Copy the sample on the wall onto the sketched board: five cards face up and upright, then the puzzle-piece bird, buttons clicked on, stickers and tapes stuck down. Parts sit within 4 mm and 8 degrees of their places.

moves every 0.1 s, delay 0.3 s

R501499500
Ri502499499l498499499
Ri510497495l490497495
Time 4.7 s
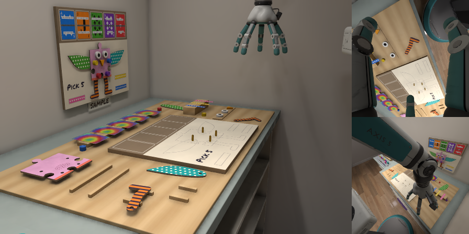C515 R574519542500600500476500403158t500410647i585472647m553573647r447573647l415472647e625388486

Ri519494489l481494489
Ri518494489l482494489
Ri516495489l484495489
Ri512496491l488496491
hold
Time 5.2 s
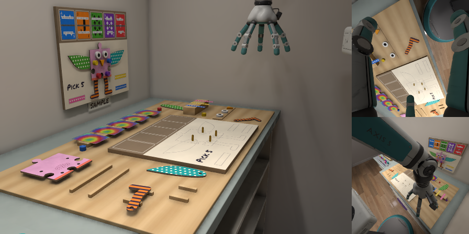C515 R574519542500600500476500403158t500410647i601467638m553573647r447573647l399467638e625388486

hold
R499500499500501500500
R490499495500509500500t500504500m498497500r502497500
R478498491500518500500t500507500m496494500r504494500
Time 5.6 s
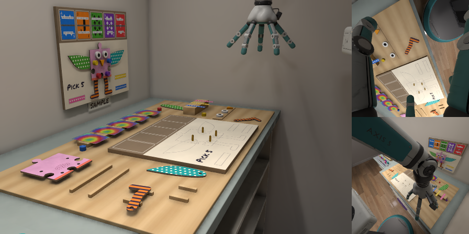C515 R574519542500600500476500403158t500410647i612463629m553573647r447573647l388463629e625388486

R465497487500527500500t500510500m494492500r506492500
R457497484500534500500t500510500m494492500r506492500
R453497482500538501500t500509500m494492500r506492500
R452496481500539501500t500507500m494492500r506492500
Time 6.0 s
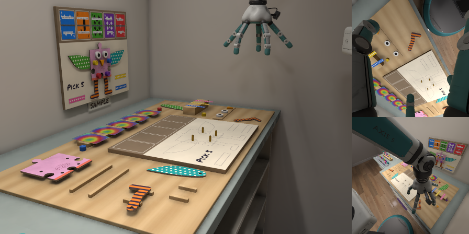C515 R564518539500600500452500412149t500417647i613463629m549567647r452567647l387463629e621389486

R452496481500539501500t500505500m494491500r506491500
R452496481500539501500t500505500m494491500r506491500
R451496482500540501500t500506500m494491500r506491500
R451496481499541501500t500507500m493491500r507491500
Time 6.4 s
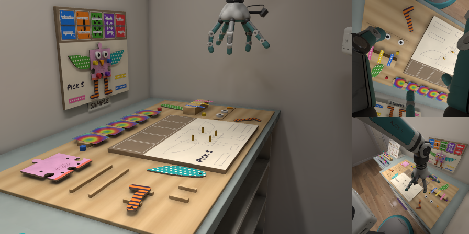C515 R542517530500600501411501454125t500428647i613463629m541557647r459557647l387463629e611392486

R458497483499535501500t500508500m494493500r506493500
R470497488500525501500t500508500m497497500r503497500
R484498494500515501500t500508500m498497500r502498500
R495498498t500498500m500499500r500499500
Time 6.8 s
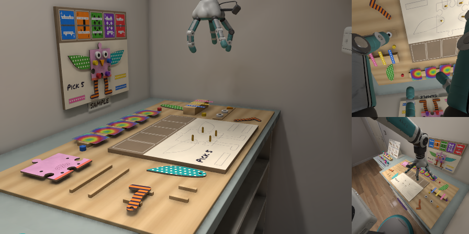C515 R521516522500600500401500511103t500436647i613463629m534546647r466546647l387463629e599398486

R500499500t500500499i499501501m497496499r503496499l501501501
Rt500501500i500500499m500499500r501499500l500500499
R501500501500500500500t500505500i500500499l500500499
Rt500505500r499501500
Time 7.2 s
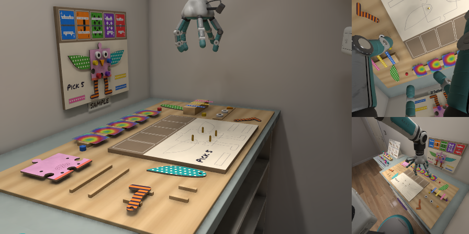C515 R516515520500600500403500524097t500439647i612463630m532544647r468544647l388463630e597399486

Rt500502500i501500500m499499500r501498500l499500500
Rt500502499i499500502m498498499l501500502
R502498500t500502500i500500501m500501500r499500500l500500501
R503498501m501501500r499501500
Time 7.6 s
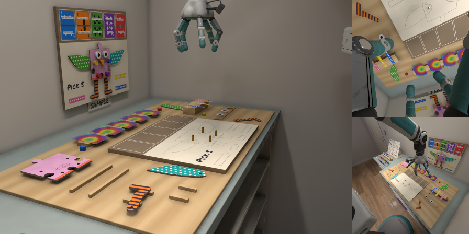C515 R516515521500600500403500524093t500444647i613463629m532543647r469543647l387463629e596400486

hold
Ri501500499l499500499
R501499500
hold
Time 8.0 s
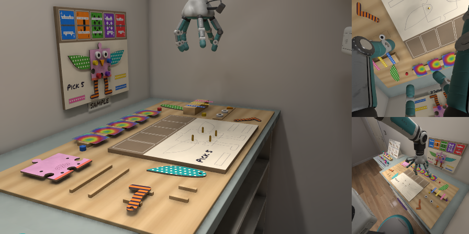C515 R517515521500600500403500524091t500446647i611464631m532543647r468543647l389464631e597399486

Ri502499498l498499498 B500501499
B504508493
B510521483
Rl499500499 B516534472
B521543464
B524548460
